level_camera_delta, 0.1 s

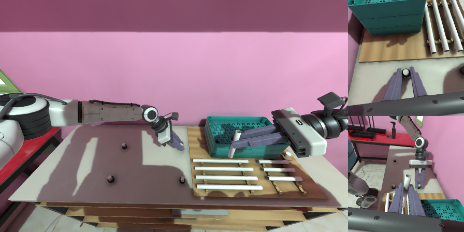R 196 296 232, -84 53 15, 18 -1 98, 13. L 36 496 360, 52 85 4, 8 0 -100, 23. Base. Head 0 40. Camera 518, 0 64 77, 100 0 0

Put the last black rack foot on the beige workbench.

R486488503502501511487 L500500500500500500477 B500500500
